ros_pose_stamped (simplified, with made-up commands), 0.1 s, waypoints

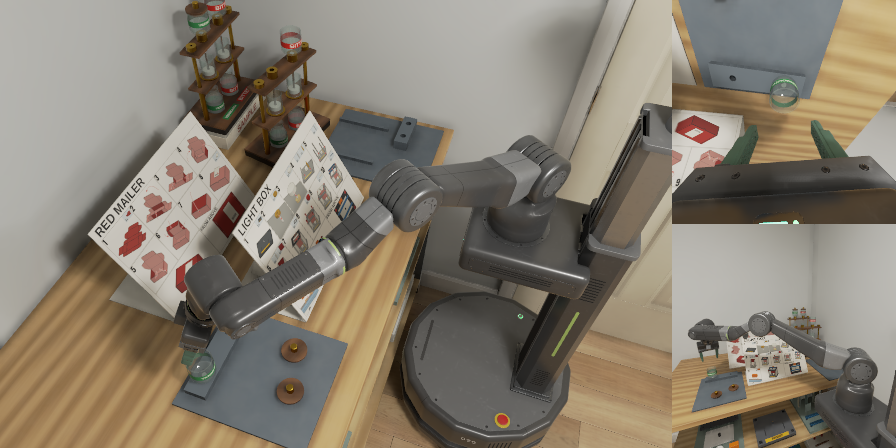R 615 612 167, 33 7 -94, -23 97 -1, 72. Base. Camera 162 1042 1165, 22 -61 -76, -94 -34 0
pose: {position: {x: 0.6153, y: 0.6115, z: 0.1674}, orientation: {x: -0.112, y: 0.979, z: 0.016, w: 0.170}}
gripper: {position: 0.0722}
base: {forward: 0.0000, left: 0.0000, turn_left: 0.000}

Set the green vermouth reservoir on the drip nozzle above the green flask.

pose: {position: {x: 0.6178, y: 0.6161, z: 0.1324}, orientation: {x: -0.092, y: 0.982, z: 0.015, w: 0.166}}
base: {forward: 0.0004, left: -0.0002, turn_left: 0.001}
